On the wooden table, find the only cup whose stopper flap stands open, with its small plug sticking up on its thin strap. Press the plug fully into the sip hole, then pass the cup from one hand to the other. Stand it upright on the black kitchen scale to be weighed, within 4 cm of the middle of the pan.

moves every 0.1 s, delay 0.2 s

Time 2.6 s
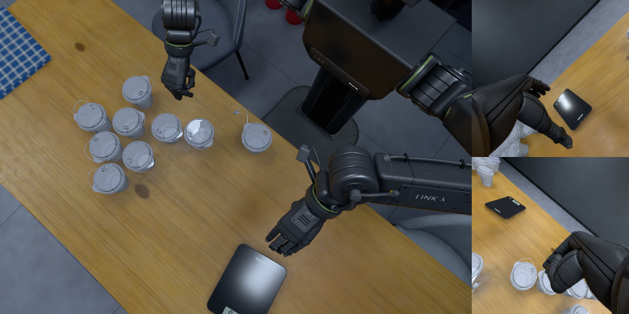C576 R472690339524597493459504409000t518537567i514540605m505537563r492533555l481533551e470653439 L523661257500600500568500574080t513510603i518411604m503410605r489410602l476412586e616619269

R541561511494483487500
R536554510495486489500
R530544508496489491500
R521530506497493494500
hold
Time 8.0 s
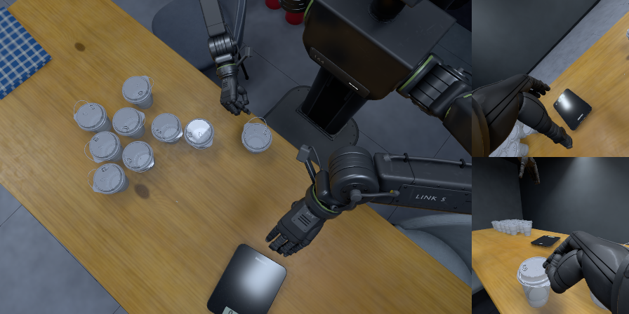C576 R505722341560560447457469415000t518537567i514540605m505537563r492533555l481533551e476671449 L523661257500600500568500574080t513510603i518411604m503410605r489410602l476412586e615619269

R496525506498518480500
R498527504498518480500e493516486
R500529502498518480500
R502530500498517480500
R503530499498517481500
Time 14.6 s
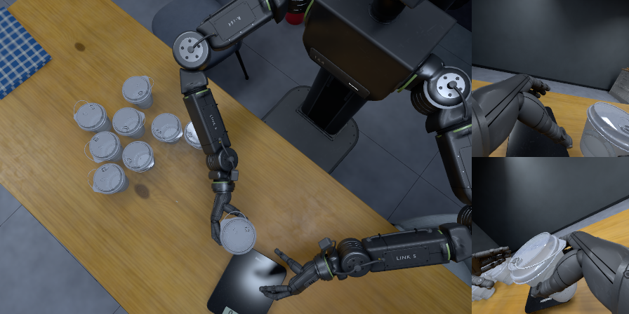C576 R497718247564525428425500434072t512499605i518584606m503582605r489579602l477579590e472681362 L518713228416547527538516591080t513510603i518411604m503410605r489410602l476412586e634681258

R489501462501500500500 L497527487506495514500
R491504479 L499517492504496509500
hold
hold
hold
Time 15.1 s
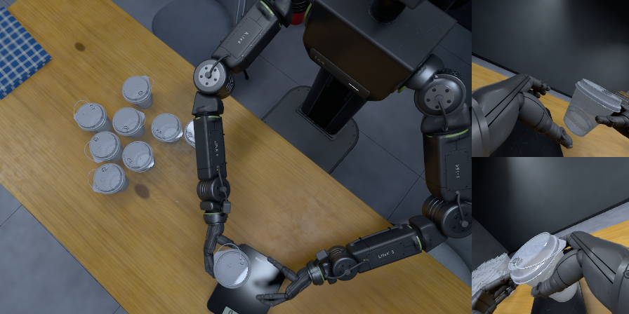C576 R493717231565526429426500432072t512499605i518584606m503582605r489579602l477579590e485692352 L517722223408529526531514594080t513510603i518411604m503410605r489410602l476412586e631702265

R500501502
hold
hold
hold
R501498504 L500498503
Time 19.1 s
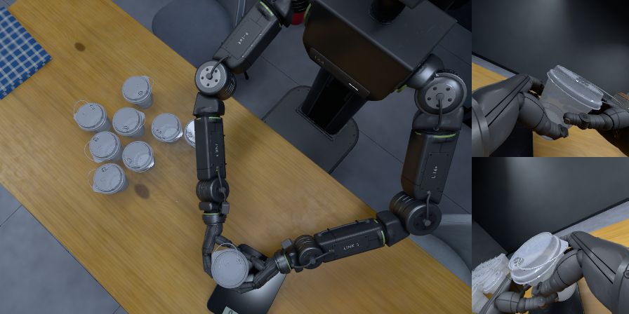C576 R493718232565526428426500433072t512499605i517584605m503582606r489579603l477579590e484693352 L496724229408529525530514594064t512498605i518420605m503423605r490425602l477424591e613708266

R499498504t500499500i500501500m500502500r500502500l500502499
R499498504t500499500i499500500m500503500r500503500l500502499
R498498506t500499500i500502499m500504500r500503500l500503499 Lt503488501i499508501
R492498513t501494499i500504499m500504500r500508500l500507497
R484498521m500504500l500507496 L501499501500499500500
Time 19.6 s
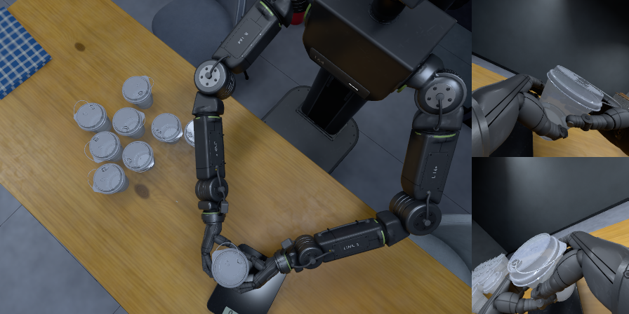C576 R492718232565526429426500433078t512496605i517587605m503585606r489583603l477581589e484692353 L496724229408529525530514594064t512498605i518420605m503423605r490425602l477424591e613708266

R473497533i501504499 L506502497500496500500
R466495542i501502499m500502499 L513506491500491500500e506511508
R462487546 L523512484500485500500
R463480545l499502499 L531517478500479500500
R470477538 L535524475500477500500
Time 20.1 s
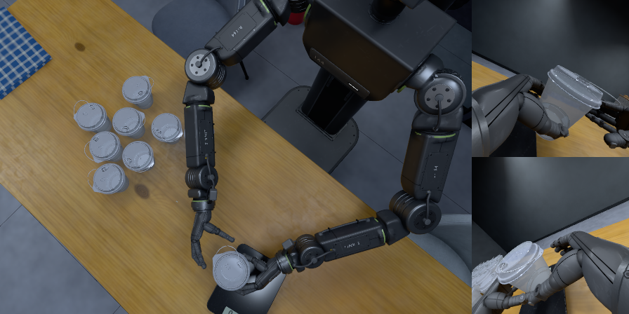C576 R482717244565526428426500433081t513490603i518589604m503590605r489589603l477586587e475692364 L499726227406529518523514596064t513498605i517419605m503422605r490425602l477424591e615710268

R477479529l499502499 L534531475500477500500
R487485518 L526537481500482500500
L516540489
L508535495
L504526499
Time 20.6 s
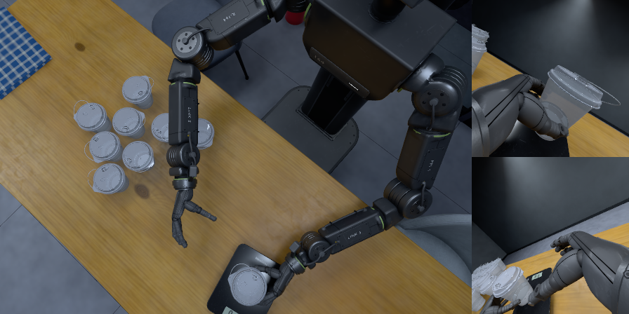C576 R473710254565526428426500433081t513490603i518590604m503590605r489589603l476588586e468689375 L510737217404529494498514599064t513498605i517419605m503422605r490425602l477424591e616723280

L502515501
hold
Lt500489500m500502500
hold
hold
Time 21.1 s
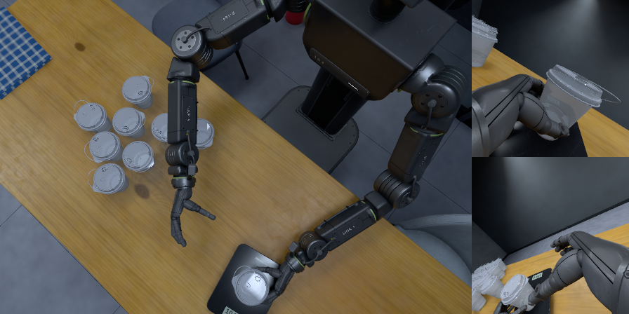C576 R473710254565526428426500433081t513490603i518590604m503590605r489589603l476588586e468689375 L511744217405529492496514599064t514497605i518419605m503422605r490425602l477424591e613727285

hold
hold
R501499500 Lt497490500i500510501
hold
hold
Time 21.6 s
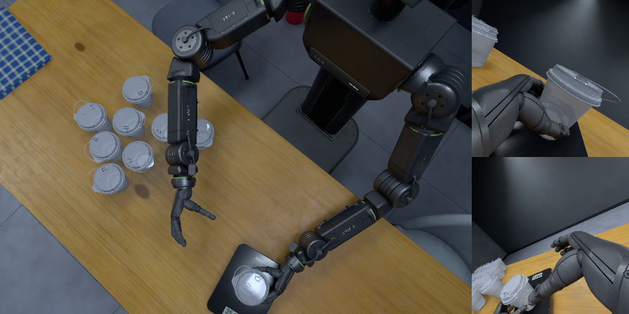C576 R473710254565526428426500433081t513490603i518590604m503590605r489589603l476588586e468689375 L511744217405529492496514599064t514497605i518419605m503423605r490425602l477424591e613727285

hold
Lt498492500i500507501m500501500
L502499501t499497500i500502500
Lt500501500i500499500m500499500r500499500
L503499501t500501500i500499500m500498500r500498500l500499499
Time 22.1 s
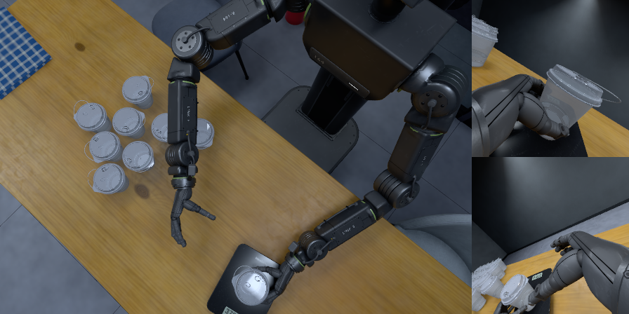C576 R473710254565526429426500433081t513490603i518590604m503590605r489589603l476588586e468689375 L511744217405529492496514599065t514498605i518419605m503423605r490425602l477424591e613727285

R501499501 L504499501t500502500i500498500m500498500r500497500l500498499
L506499501t500502500i500498500m500497500r500497500l500496499
L514499501t500506500i500496500m500493500r500493500l500493497
L525498502t499509499i500495499m500490500r500491500l500490495e524497498
L540497502r500492500l499492496
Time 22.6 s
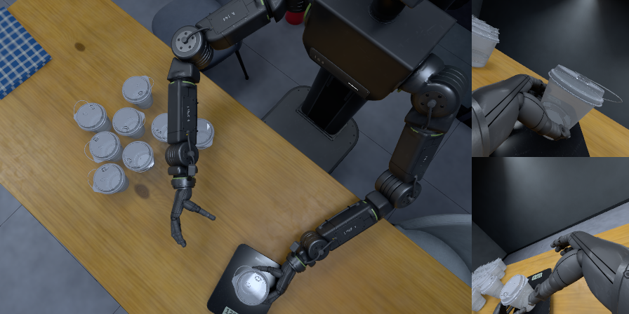C576 R472710254565526429426500433081t513490603i518590604m503590605r489589603l476588586e468689375 L513744217405529492496514599073t514502605i518414605m503418605r489421602l477420590e615727285

L551493502t499505499r500494500l499494497
L552481503r500495500
L545468503
L534464503
L523467503
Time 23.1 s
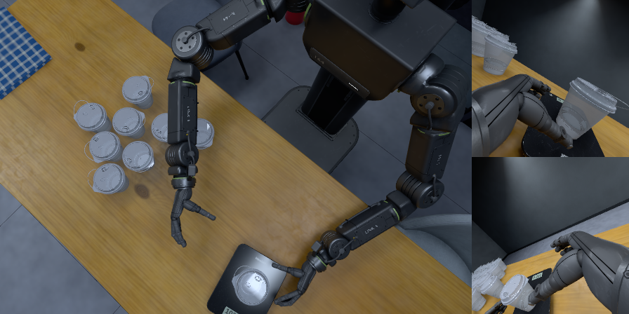C576 R473710254565526429426500433081t513490603i518590604m503590605r489589603l476588586e468689375 L530740218405529492496514599080t513511603i518413605m503411605r489410602l476412586e633723284

L513479502
L506488502
hold
hold
hold
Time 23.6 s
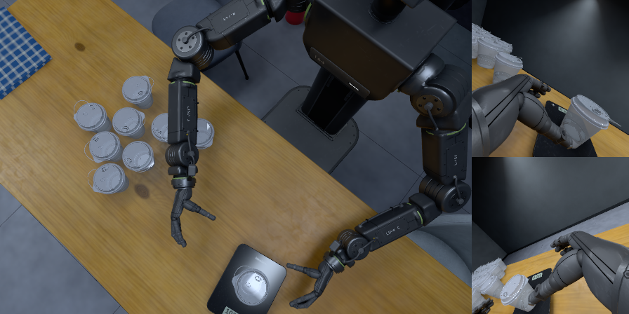C576 R473710254565526429426500433081t513490603i518590604m503590605r489589603l476588586e469689375 L535732218405529492496514599080t513510603i518413605m503410605r489410602l476412586e641717281

hold
hold
hold
L501499501
hold
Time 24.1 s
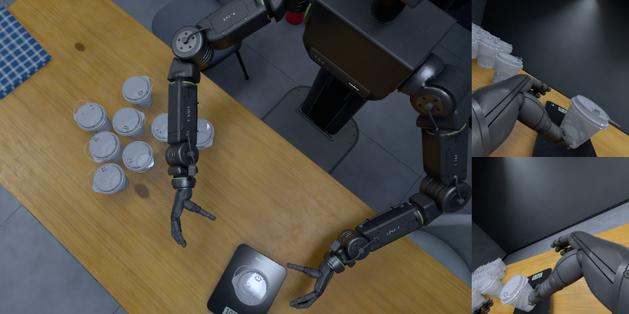C576 R473710254565526429426500433081t513490603i518590604m503590605r489589603l476588586e469689375 L536731218405529492496514599080t513510603i518413605m503410605r489410602l476412586e641717281

hold
hold
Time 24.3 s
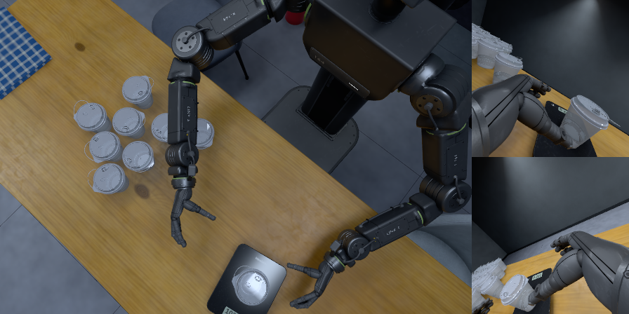C576 R473710254565526429426500433081t513490603i518590604m503590605r489589603l476588586e468689375 L536731218405529492496514599080t513510603i518413605m503410605r489410602l476412586e641717281

L500499501
done
